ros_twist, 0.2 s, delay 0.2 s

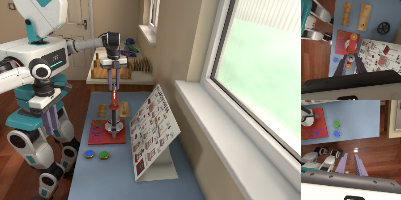R 341 -350 267, 0 0 -100, 8 -100 0, 29. L 472 9 315, 0 0 -100, 78 63 0, 29. Base. Camera 798 -891 786, -11 86 -49, 98 18 9

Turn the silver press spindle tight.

right_twist: {linear: {x: 0.000, y: 0.000, z: 0.000}, angular: {x: 0.00, y: 0.00, z: 0.00}}
right_gripper: {position: 0.029}
left_twist: {linear: {x: 0.002, y: -0.005, z: 0.000}, angular: {x: -0.01, y: -0.01, z: 0.14}}
left_gripper: {position: 0.044}
cmd_vel: {linear: {x: 0.000, y: 0.000}, angular: {z: 0.00}}
